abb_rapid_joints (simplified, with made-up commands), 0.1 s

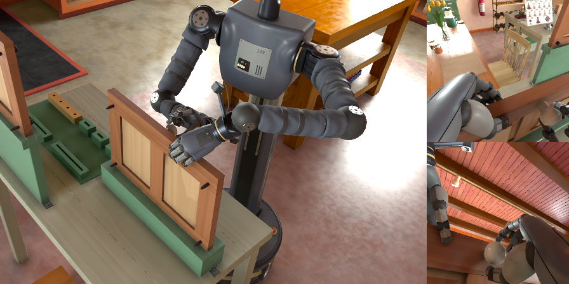R joints 36 11 -68 102 -87 -89 92, 553 -39 368, 97 -24 -2, -4 -26 96, 28, tips 12 17 124, 17 75 125, 6 45 69, -10 42 62, -22 41 56. L joints 92 36 -82 84 101 -51 37, 618 33 381, -21 -54 -81, -93 36 0, 19, tips 15 -29 124, 20 -64 125, 4 -63 125, -12 -63 121, -28 -61 110. Torso joints 836. Base. Camera 1399 510 1194, -69 -33 -65, -51 86 10
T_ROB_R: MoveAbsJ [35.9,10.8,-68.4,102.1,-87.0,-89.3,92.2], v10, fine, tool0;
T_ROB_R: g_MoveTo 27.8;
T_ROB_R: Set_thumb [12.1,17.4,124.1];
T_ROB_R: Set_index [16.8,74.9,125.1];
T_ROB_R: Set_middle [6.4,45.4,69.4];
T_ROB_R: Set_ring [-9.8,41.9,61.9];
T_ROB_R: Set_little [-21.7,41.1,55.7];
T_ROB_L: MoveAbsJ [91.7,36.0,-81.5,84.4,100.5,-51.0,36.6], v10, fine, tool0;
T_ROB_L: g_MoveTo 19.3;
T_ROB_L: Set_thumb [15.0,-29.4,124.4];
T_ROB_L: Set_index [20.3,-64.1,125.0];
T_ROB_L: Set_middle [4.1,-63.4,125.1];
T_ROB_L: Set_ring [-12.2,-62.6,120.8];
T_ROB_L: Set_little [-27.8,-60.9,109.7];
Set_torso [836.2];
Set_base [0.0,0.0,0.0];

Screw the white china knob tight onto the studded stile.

T_ROB_R: MoveAbsJ [35.9,10.8,-68.4,102.2,-87.0,-89.3,92.2], v10, fine, tool0;
T_ROB_R: g_MoveTo 17.7;
T_ROB_R: Set_thumb [-5.9,25.4,124.1];
T_ROB_R: Set_index [34.8,66.9,125.1];
T_ROB_R: Set_middle [6.4,45.4,69.5];
T_ROB_R: Set_ring [-9.8,41.9,62.0];
T_ROB_R: Set_little [-21.4,41.1,55.7];
T_ROB_L: MoveAbsJ [91.7,36.0,-81.6,84.4,100.5,-51.0,36.6], v10, fine, tool0;
T_ROB_L: g_MoveTo 4.4;
T_ROB_L: Set_thumb [18.4,-50.5,117.4];
T_ROB_L: Set_index [19.9,-50.3,120.3];
T_ROB_L: Set_middle [4.7,-57.1,123.2];
T_ROB_L: Set_ring [-12.1,-61.7,120.6];
T_ROB_L: Set_little [-27.7,-60.8,109.7];
